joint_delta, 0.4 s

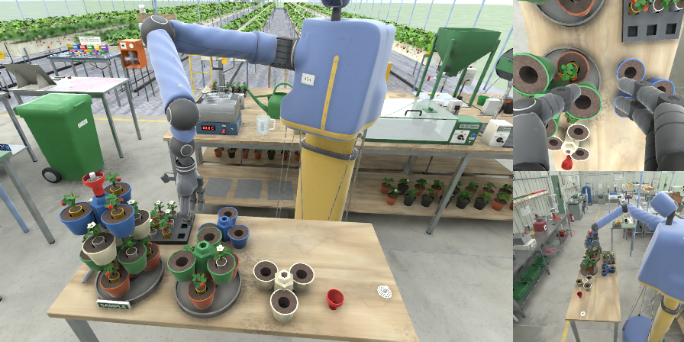R joints 104 28 -120 96 -66 10 -51, 809 -152 259, 0 0 -100, -89 -46 0, 52, tips 0 -38 177, 15 37 179, -15 37 178. Torso joints 932. Base. Camera 1279 431 895, -70 -47 -54, -56 83 1

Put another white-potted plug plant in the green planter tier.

R515578445553536477297501t500500500i500500500m500500500 T499 B500500500
